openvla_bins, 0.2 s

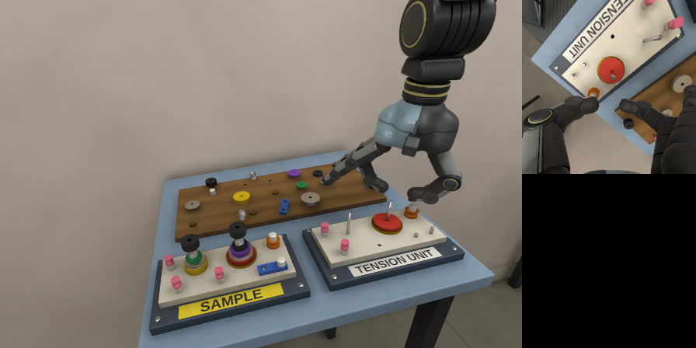R 250 36 523, 3 85 53, -85 -26 46, 31, tips 0 -28 158, 30 122 159, 0 27 160, -30 123 159. Base. Camera 382, -8 -86 -50

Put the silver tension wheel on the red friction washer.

97 124 143 127 129 126 69 128 128 128 128 129 127 128 128 128 128 129 127 128 128 128
